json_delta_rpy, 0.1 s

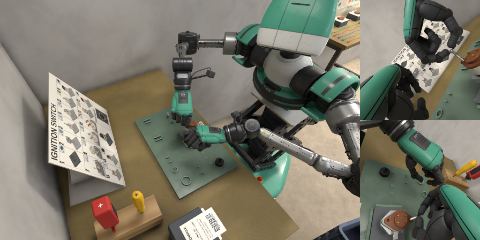R 555 -25 119, -1 -2 -100, 49 87 -2, 0, tips 18 35 106, 19 54 108, 7 44 67, -10 41 59, -21 40 54. L 599 72 109, 60 -14 -79, -63 53 -57, 3, tips 18 -34 107, 18 -60 108, 6 -43 74, -10 -40 66, -21 -39 60. Base. Camera 851 440 745, -34 -58 -74, -87 50 0

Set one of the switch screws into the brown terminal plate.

{"right": {"position": {"x": -0.5, "y": 0.9, "z": -0.3}}}
